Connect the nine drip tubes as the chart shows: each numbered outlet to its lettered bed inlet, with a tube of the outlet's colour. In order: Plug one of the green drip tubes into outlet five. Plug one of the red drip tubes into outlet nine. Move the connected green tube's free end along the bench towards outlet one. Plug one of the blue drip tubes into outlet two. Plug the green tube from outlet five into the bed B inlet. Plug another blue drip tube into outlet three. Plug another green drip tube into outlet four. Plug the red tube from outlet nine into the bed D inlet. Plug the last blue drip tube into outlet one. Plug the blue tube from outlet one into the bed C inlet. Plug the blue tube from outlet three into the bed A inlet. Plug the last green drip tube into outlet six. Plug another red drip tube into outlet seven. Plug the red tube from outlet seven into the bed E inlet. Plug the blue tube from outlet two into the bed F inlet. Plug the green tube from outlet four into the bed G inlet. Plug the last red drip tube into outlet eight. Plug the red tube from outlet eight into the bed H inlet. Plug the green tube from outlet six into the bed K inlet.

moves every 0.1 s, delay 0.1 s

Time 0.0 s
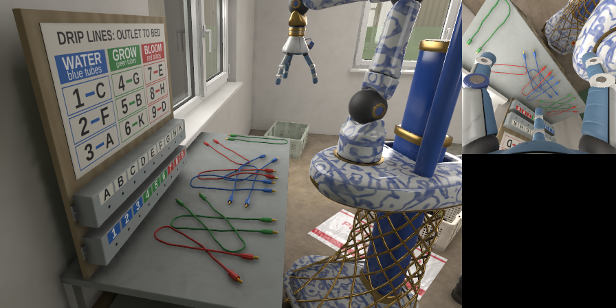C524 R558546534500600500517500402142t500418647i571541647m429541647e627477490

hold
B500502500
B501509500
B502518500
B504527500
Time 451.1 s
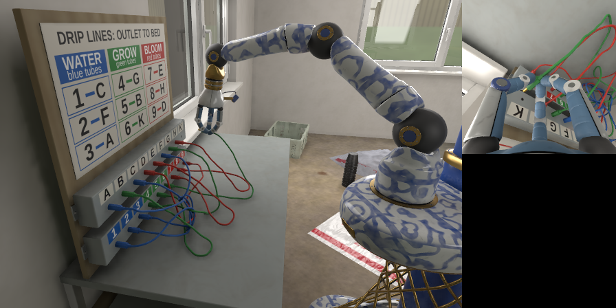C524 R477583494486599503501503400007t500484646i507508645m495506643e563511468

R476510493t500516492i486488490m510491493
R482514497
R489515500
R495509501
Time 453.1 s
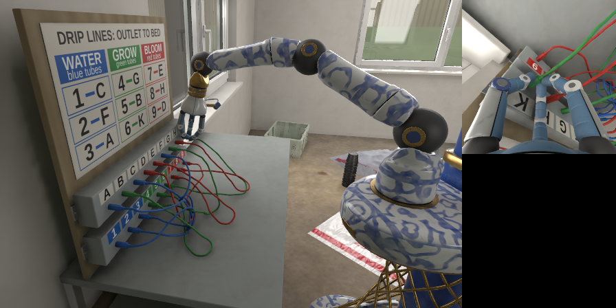C524 R463588494473596506505507400007t500485646i508509645m497507643e556518467

R493499500502500510500
R492499500502499510500
R491499500502499510500
R490499499501500509500
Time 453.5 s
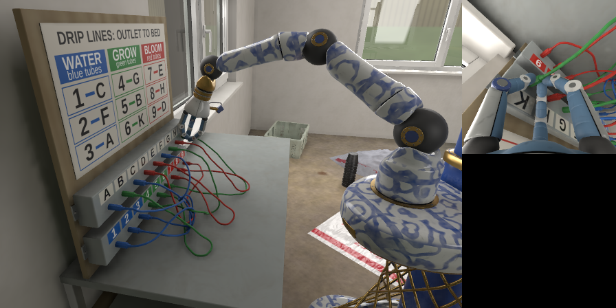C524 R461588494461592509504511401007t500486646i507510645m497507642e562513469

R493500498501500507500
hold
hold
hold
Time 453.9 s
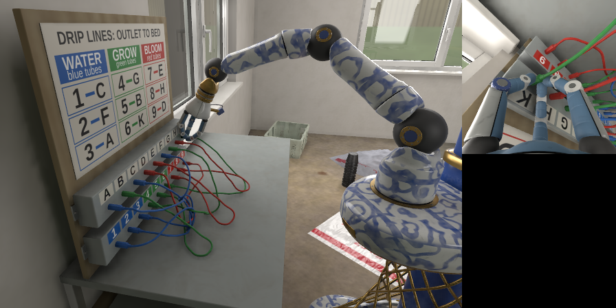C524 R461588494456589510502512401007t500486646i507510645m498507642e564511469

R497500497
R500500497t500517491i481485486m513489489
R501500497t500506497i493495496m505496497
Rt500500499i501500500m501501500
Rt500499500i502501500m500502500
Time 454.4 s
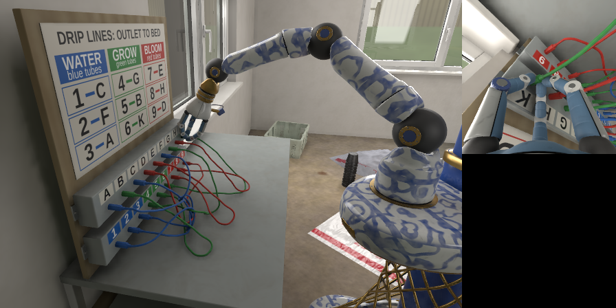C524 R461588494456589510503512401008t500484646i507510646m496506643e565510469

Rt500499500i502501500m499502500
Ri502501500m498502500
Rt500500499
Rt500500499
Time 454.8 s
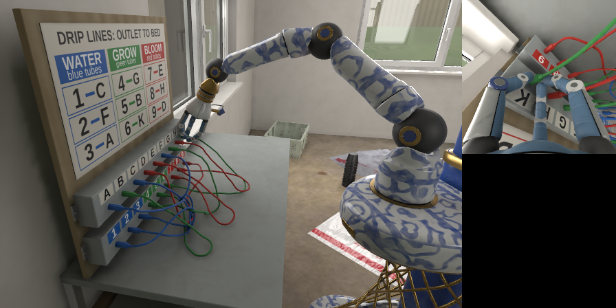C524 R461588493455589510503512401014t500481647i510512646m495508643e565510469

Rm499501500
Rt500501499
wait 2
R504493499
R510485498
R519477496i502500500m498501500
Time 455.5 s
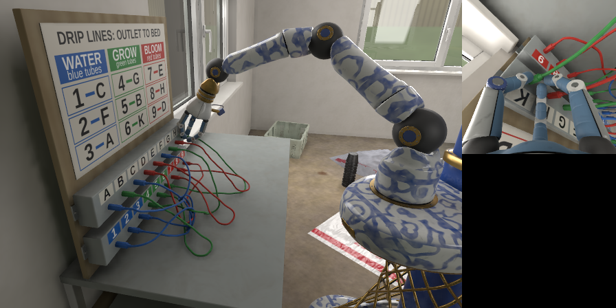C524 R462586493455589510503512401015t500481645i511512646m494509643e567507468

R527472495t500498501i506500500m492502502
R533472493499500497500t500491501i512503500m485504503
R538474492498500494500t500486501i516505500m481507503
R545478491497499490500t500484500i517507500m481508502e528479492
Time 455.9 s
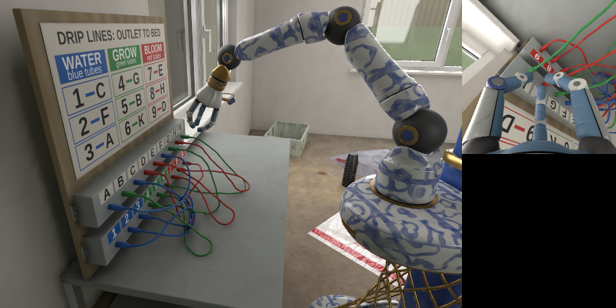C524 R475575490457590509503512401028t500476646i518513646m484512645e579496465

R552481490497499487500t500489500e527481491
R556484489497500484500
R557486489496500482500
R555487489496500483500m498501500
